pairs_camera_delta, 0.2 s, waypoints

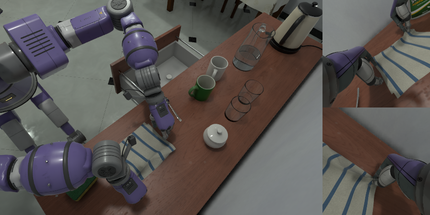R -94 257 633, -22 33 92, 67 73 -10, 0, tips 15 36 125, 17 50 125, 6 45 63, -10 43 55. L -7 91 726, -6 55 83, -57 -70 42, 29, tips 15 -16 124, 15 -77 125, 6 -43 74, -10 -40 66. Camera 1545, 8 -52 -85

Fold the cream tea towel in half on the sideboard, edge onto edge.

R: position x=+0 y=+0 z=+0 thumb thumb_x=+1 thumb_y=+13 thumb_z=-4 index index_x=+3 index_y=-15 index_z=-6 middle middle_x=+0 middle_y=+0 middle_z=+0 ring ring_x=+0 ring_y=+0 ring_z=+0 | L: position x=+0 y=+0 z=+0 rotation rx=+0.1 ry=-0.2 rz=+0.1 grip=-1 thumb thumb_x=+0 thumb_y=+0 thumb_z=+0 index index_x=+0 index_y=+0 index_z=+0 middle middle_x=+0 middle_y=+1 middle_z=+0 ring ring_x=+0 ring_y=+0 ring_z=+0
